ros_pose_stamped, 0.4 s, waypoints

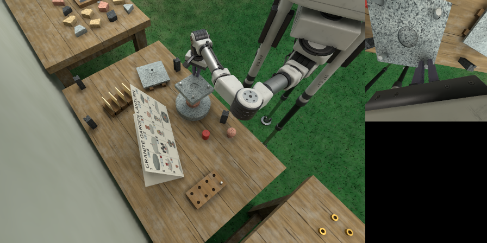R 314 -434 203, 0 -1 -100, -8 -100 1, 11. Base. Camera 1000 -212 1042, -42 -18 -89, -40 92 0
pose: {position: {x: 0.3136, y: -0.4336, z: 0.2030}, orientation: {x: 0.999, y: -0.040, z: -0.001, w: 0.005}}
gripper: {position: 0.0107}
base: {forward: 0.0000, left: 0.0000, turn_left: 0.000}

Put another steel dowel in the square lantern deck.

pose: {position: {x: 0.3136, y: -0.4337, z: 0.1998}, orientation: {x: 0.999, y: -0.040, z: -0.001, w: 0.004}}
gripper: {position: 0.0000}
base: {forward: -0.0001, left: -0.0002, turn_left: 0.000}
